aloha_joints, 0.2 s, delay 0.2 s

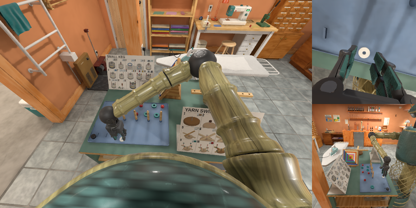R joints 94 -3 67 112 85 67 -66, 437 250 864, 0 0 -100, 1 -100 0, 43. Torso joints 720. Base. Head 3 50. Camera 127 4 1563, 64 4 -77, 6 -100 0
[1.639, -0.046, 1.163, 1.953, 1.475, 1.167, -1.145, 0.38, 0.720, 0.000, 0.000, 0.000, 0.057, 0.875]

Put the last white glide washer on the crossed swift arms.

[1.632, -0.048, 1.154, 1.949, 1.466, 1.161, -1.144, 0.38, 0.720, 0.000, 0.000, 0.000, 0.058, 0.875]
